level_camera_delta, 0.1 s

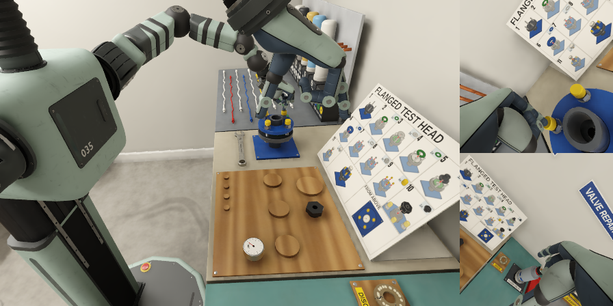R 79 146 276, -1 100 0, 99 1 -12, 61, tips 13 -11 103, 13 89 104, 5 37 62, -9 34 56. L 177 434 855, 2 100 -1, -100 2 -1, 0, tips 17 -36 68, 15 -36 103, 5 -37 63, -8 -34 55. Base. Camera 573, -4 59 81, 100 6 0

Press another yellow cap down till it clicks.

R501500500500500500499t500500500i500499501m500500500r500500500 L495515504500500502500t501499500i499493502m500500500r500500500 B500500500
